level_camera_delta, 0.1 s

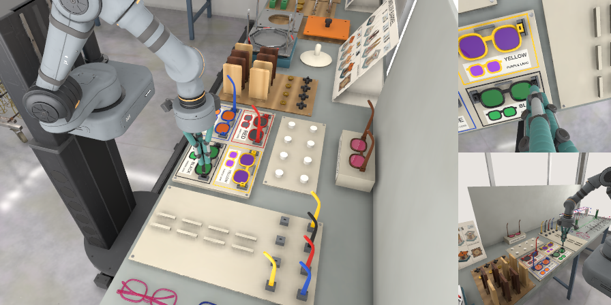R -70 682 640, 8 100 -2, 23 -4 -97, 5. Camera 768, 0 72 70, 100 0 0

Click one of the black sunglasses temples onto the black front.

R500501501499501499495
